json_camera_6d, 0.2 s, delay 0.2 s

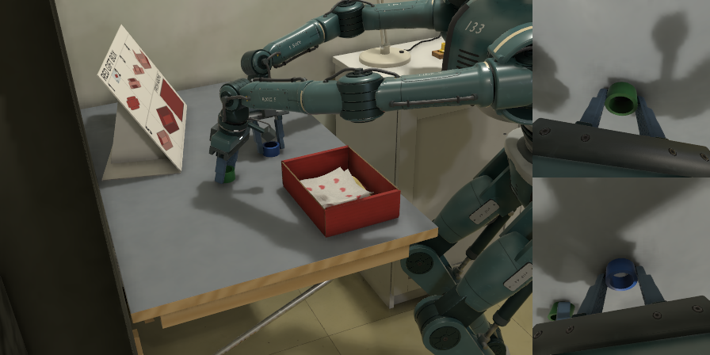R 11 -79 1548, 17 96 21, 94 -22 27, 45. L -96 -12 1451, -16 80 58, -41 48 -78, 44. Base. Camera 1488, -7 -87 -49
{"right": {"position": [0.011, -0.079, 1.548], "rotation": [-0.309, -0.148, 0.939, 0.936, -0.221, 0.273], "gripper": 0.045}, "left": {"position": [-0.096, -0.012, 1.451], "rotation": [0.895, 0.367, -0.252, -0.414, 0.477, -0.776], "gripper": 0.044}, "base": [0.000, 0.000, 0.000]}

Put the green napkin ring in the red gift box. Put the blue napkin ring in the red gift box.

{"right": {"position": [0.011, -0.081, 1.547], "rotation": [-0.310, -0.147, 0.939, 0.936, -0.220, 0.274], "gripper": 0.041}, "left": {"position": [-0.097, -0.017, 1.447], "rotation": [0.900, 0.362, -0.242, -0.402, 0.478, -0.781], "gripper": 0.040}, "base": [0.000, 0.000, 0.000]}
